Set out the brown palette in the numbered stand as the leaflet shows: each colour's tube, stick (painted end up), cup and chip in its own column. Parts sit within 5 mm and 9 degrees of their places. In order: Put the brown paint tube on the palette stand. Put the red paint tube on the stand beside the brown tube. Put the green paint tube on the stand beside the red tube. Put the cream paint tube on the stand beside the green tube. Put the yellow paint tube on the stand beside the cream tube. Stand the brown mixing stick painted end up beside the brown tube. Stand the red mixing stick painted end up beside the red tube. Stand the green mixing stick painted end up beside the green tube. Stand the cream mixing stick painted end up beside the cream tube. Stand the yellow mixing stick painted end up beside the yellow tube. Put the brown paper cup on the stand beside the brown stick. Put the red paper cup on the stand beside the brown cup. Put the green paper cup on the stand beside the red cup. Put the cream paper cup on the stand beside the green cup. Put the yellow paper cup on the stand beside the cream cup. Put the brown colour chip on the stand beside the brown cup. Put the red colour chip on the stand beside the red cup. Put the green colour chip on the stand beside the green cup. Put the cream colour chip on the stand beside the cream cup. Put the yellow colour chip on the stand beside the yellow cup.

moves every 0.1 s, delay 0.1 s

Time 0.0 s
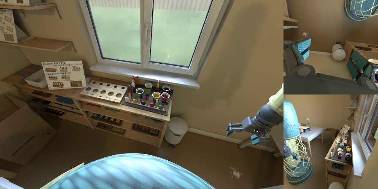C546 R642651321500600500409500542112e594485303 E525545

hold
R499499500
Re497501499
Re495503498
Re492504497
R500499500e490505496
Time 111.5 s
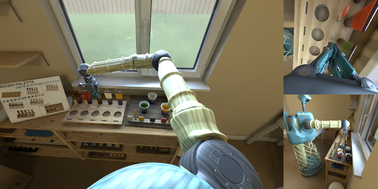C542 R411644410499600500504500600001e530566400 E463542

R500505500
R500505499
R500506499
hold
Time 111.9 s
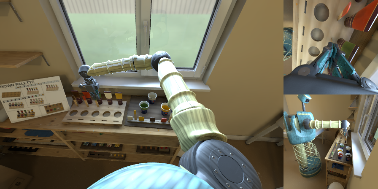C542 R411647410499600499504501600001e529567400 E463542

R500502500
hold
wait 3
R500500499500500499516
hold
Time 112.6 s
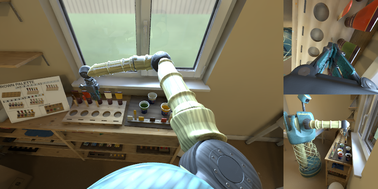C542 R411647410499600499504501600001e529567400 E463542

hold
hold
R500495500
R499486500
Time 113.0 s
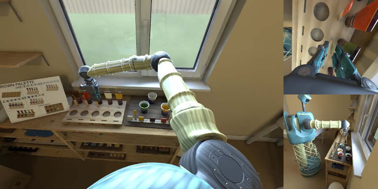C542 R411648409500600499504501600022e529567400 E463542

R500477499
R502472499
R511472497
R527477493
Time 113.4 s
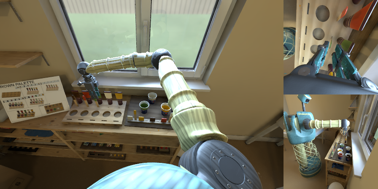C542 R411639409500600500504500600022e530563400 E463542

R541482489e544493501
R549487487e550497500
R552491486500500500500e553498498
R552493486
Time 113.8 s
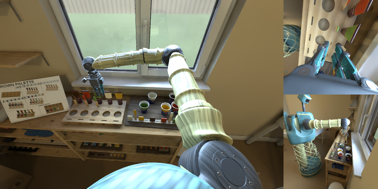C542 R427631405500600500504500600022e547558400 E463542

R553495486499501499514
R554496486
R553497486499501499500
R553498486e553506487
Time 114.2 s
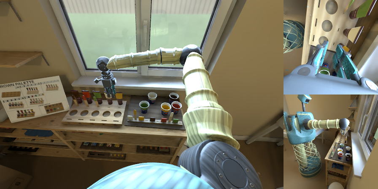C542 R450628400499600500505500600034e570558397 E463542

R554498486e555507484
R554499485499501499500e553508482
R554499485e552509479
R553499486
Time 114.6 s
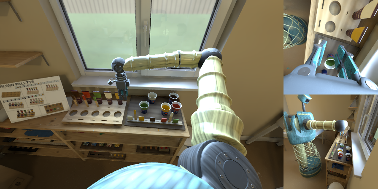C542 R473628394499600500506500600036e593561390 E463542

R553499486
R554498486500501500500
R554499485
R554500485499501499500
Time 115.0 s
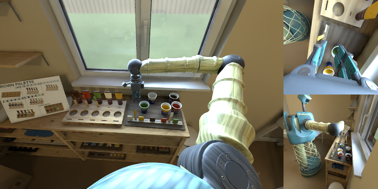C542 R496627388499600500506500600036e617565378 E463542

R553500486
R553501486
R554501486500501499500
R554502485
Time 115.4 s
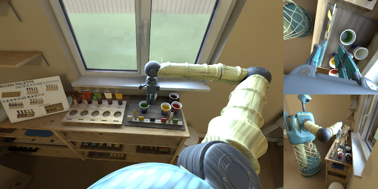C542 R519627382499600500507500600036e638572361 E463542

R554504485499501499500
R553505486e536522444
R550507487e533519443
R545511488
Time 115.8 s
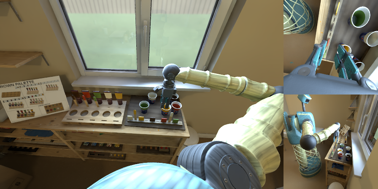C542 R542628377499600500509500600036e656583337 E463542

R533512491
R519513495
R508511498
R502508499
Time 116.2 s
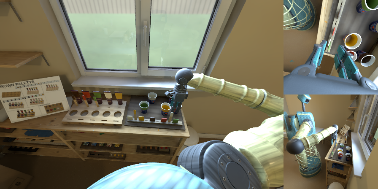C542 R556633373499600500509500600036e664588320 E463542

R500504500
hold
hold
hold
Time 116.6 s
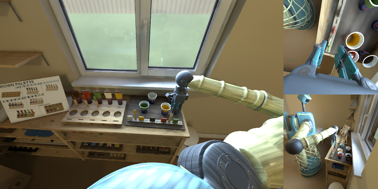C542 R557635373500600499509501600036e664588319 E463542

hold
hold
hold
R499500499
hold
R499500500
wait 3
R500507500
R500515500
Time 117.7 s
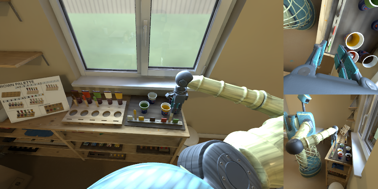C542 R557635373500600499509501600036e664588319 E463542

R500521500501499500500
R500523500
R500518500
R499510500
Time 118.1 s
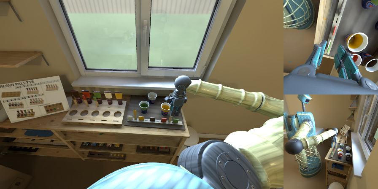C542 R557644373500600500508500600036e665588318 E463542

R499504500
hold
hold
R500499499500500500464
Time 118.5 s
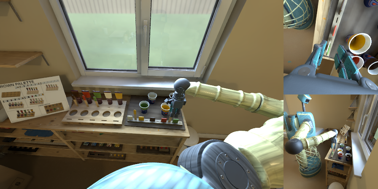C542 R557647373500600500508500600036e665588318 E463542

hold
R499500500
hold
hold
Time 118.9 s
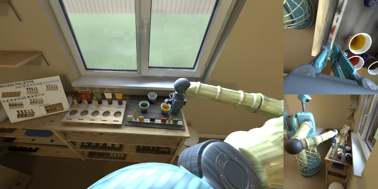C542 R557647373500600500508500600010e665588318 E463542

hold
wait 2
R500492499
R500484499
R499476500
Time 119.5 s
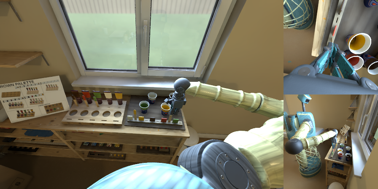C542 R557645373500600500508500600001e665588318 E463542

R497470501
R491462502
R483456504
R473458508
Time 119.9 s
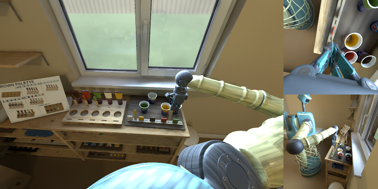C542 R556633374500600501508499600001e663588321 E463542

R464464511
R456472513
R451480513
R449487514
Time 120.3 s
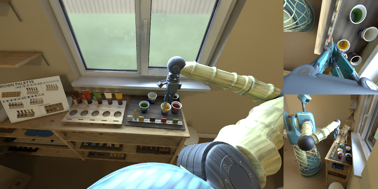C542 R541617378500600500508500600001e654581340 E463542

R449492514
R448496514500499501500
R448499515
R448502515501499501500
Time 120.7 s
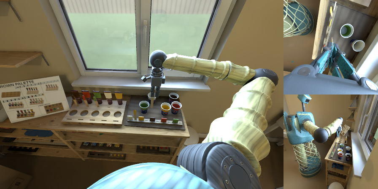C542 R520613384501600499507501600001e637570362 E463542

R448504515e454487536
R448506515e455489533
R449508515e453489530
R449508515
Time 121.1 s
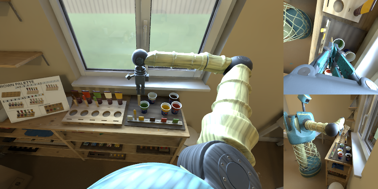C542 R497615390501600500506500600001e617563378 E463542

R449508514501499501500
R449509515
R449510515
R449511515500499501500e451498518
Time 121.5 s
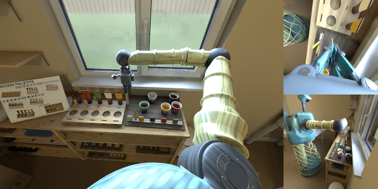C542 R475618397501600500506500600001e595558389 E463542

R450511515e451501516
R450512515e451502514
R451514514e450504512
R452517514
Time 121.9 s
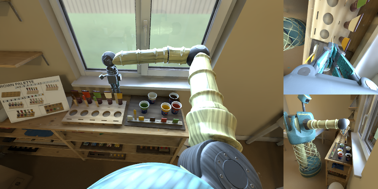C542 R456622402500600499505501600001e573557396 E463542

R457520513
R469521510
R483522505
R494518503
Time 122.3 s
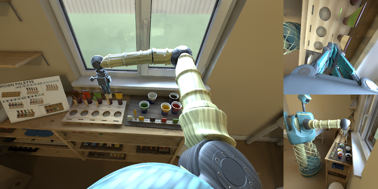C542 R435631408501600499505501600001e555560400 E463542

R499513501501500500500
R501508500
R500505500
hold
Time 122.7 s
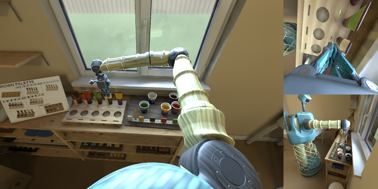C542 R434637408500600500505500600001e553562400 E463542

hold
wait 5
R500501499
R500503499500499500500
R500504499
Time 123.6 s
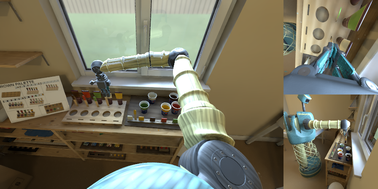C542 R434638409500600500505500600001e553562400 E463542

R500504499
R500504499
R500505499
R500505499
